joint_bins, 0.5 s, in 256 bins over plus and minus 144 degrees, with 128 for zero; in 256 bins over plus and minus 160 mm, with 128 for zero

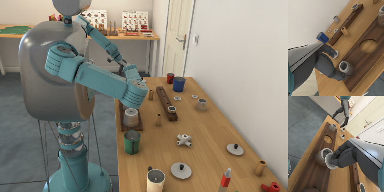R joints 75 19 -93 111 54 -54 24, 358 72 916, 0 -1 -100, 29 96 -1, 2, tips 15 37 124, 21 54 125, 4 55 125. L joints 76 96 -105 129 37 -31 48, 351 378 899, 0 0 -100, -98 22 0, 74, tips 15 -2 124, 21 -91 126, 4 -91 125. Torso joints 341. Base. Camera 242 -1055 1532, 15 87 -48, 99 -14 5

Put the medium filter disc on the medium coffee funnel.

127 124 127 124 128 130 125 0 128 129 128 128 127 128 128 128 128 128 128 128 128 128 128 128 197 128 128 128 128 128 128 128 128 128 128 128 128 128
